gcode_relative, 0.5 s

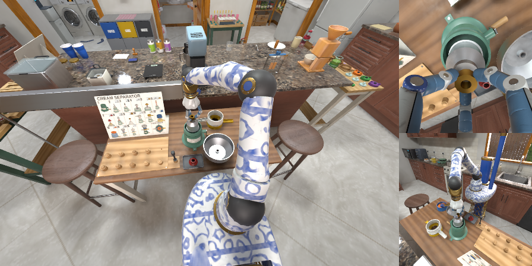R 556 126 222, -1 0 -100, -89 -46 1, 25, tips 0 -19 147, 18 10 146, -19 11 147. Base. Head -6 54. Camera 13 143 800, 58 -7 -81, -11 -99 0

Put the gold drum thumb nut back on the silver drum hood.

G91 G1 X0.5 Y-0.2 Z-2.5 A0.0 B0.0 C0.0 S9.8
